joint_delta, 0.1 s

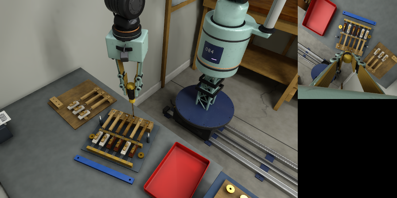R joints 1 39 102 0 39 -30, 807 -18 233, 0 0 -100, 49 -87 0, 31. Torso joints 148. Base. Camera 1207 422 785, -53 -46 -72, -66 75 1

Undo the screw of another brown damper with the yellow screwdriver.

R500500500501500699491 B500500500
